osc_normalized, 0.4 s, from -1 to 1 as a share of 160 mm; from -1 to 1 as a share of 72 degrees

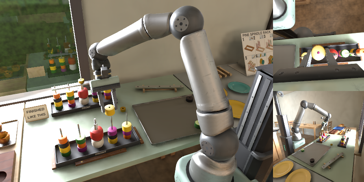R 315 -315 205, -1 50 -87, 100 0 0, 40. Base. Camera 467 358 718, -31 -79 -53, -93 36 1

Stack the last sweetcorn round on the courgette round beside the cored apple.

[0.582, -0.050, -0.031, 0.000, 0.000, 0.000, 0.32, 0.000, 0.000, 0.000]
